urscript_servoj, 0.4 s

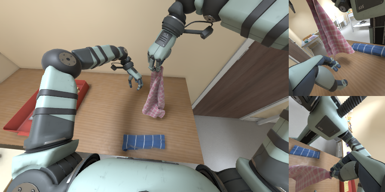R joints 145 16 49 81 -13 -87 -94, 407 -14 405, 10 9 -99, -81 58 -3, 0, tips 8 31 105, 16 38 104, 4 42 105, -8 36 47. L joints 116 14 35 65 7 -80 -91, 504 99 180, -35 9 -93, 25 97 0, 35, tips 13 -15 104, 20 -63 105, 5 -63 105, -8 -34 55. Torso joints 715. Base. Head 5 55. Camera 127 6 637, 57 5 -82, 9 -100 0
servoj([2.5372, 0.2748, 0.8530, 1.4067, -0.2286, -1.5212, -1.6376]) # right
rq_move(255) # right
set_thumb([0.008, 0.031, 0.105]) # right
set_index([0.016, 0.038, 0.104]) # right
set_middle([0.004, 0.042, 0.105]) # right
set_ring([-0.008, 0.036, 0.047]) # right
servoj([2.0231, 0.2520, 0.6146, 1.1282, 0.1220, -1.3949, -1.5894]) # left
rq_move(146) # left
set_thumb([0.013, -0.015, 0.104]) # left
set_index([0.020, -0.063, 0.105]) # left
set_middle([0.005, -0.063, 0.105]) # left
set_ring([-0.008, -0.034, 0.055]) # left
set_torso([0.715])
set_base([0.000, 0.000, 0.0000])
set_head([0.0877, 0.9606])

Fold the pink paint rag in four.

servoj([2.4883, 0.2636, 0.9000, 1.3817, -0.2898, -1.5948, -1.6969]) # right
set_thumb([0.015, 0.054, 0.095]) # right
set_index([0.016, 0.029, 0.100]) # right
set_middle([0.004, 0.031, 0.099]) # right
set_ring([-0.008, 0.036, 0.046]) # right
servoj([2.0166, 0.2195, 0.6146, 1.1181, 0.1071, -1.4235, -1.6010]) # left
set_thumb([0.013, -0.016, 0.104]) # left
